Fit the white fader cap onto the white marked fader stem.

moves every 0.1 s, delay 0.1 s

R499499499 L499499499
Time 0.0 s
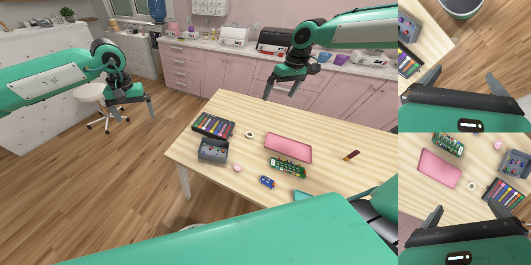C548 R581580372500600501402500478110e631507295 L438588347500600499402500479110e367545290

R500499499
R502499498
R506499497501501500500
R510499496501502501500
R514499495500503501500 L500499498
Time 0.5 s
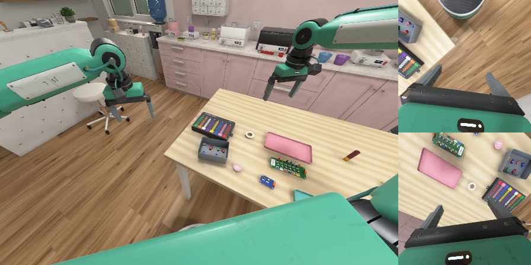C548 R582580372499600501402500479110e633508294 L438588347500600499402500479110e367545290

R518500494500503501500e508504491
R521501492501503501500e510505488
R523503490501504502500e513510486
R524505489500505502500e515514486
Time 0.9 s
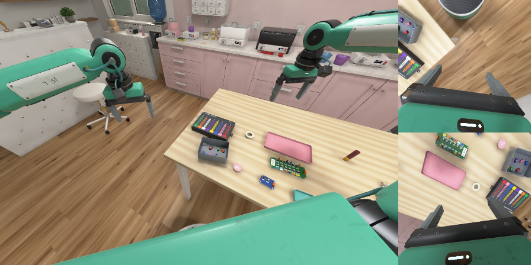C548 R590580370498600502402498483110e637510289 L438588347500600499402500479110e367545290

R525508488500504502500e516516485
R525511487500504503500e517519484
R523514485499504504500e517522483
R520517485499504505500e517527484
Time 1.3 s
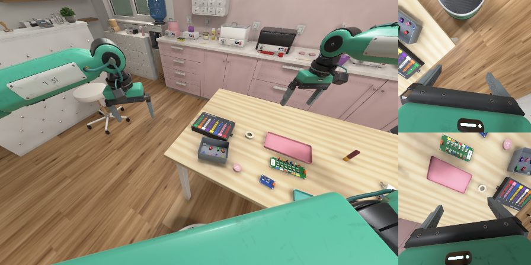C548 R599583366494600502401494488110e645518281 L438588347500600499402500479110e367545290

R516520485499503506500e517531484
R511523485499502506500e515534488
R505526486498500506500e513536491
R498529487498499507500e511540494
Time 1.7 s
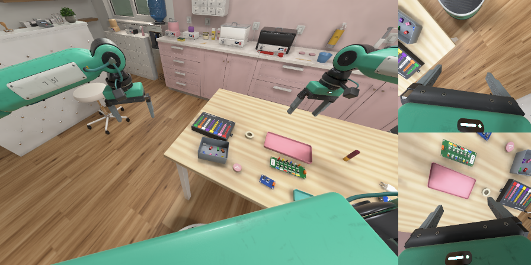C548 R608593360484599501401485494110e653532274 L438588347500600499402500479110e367545290

R491531489498498507500e508543499 L499500499
R483531491498496507500e505545504
R475530493498494508500e503550508
R467529495499492508500e499554513
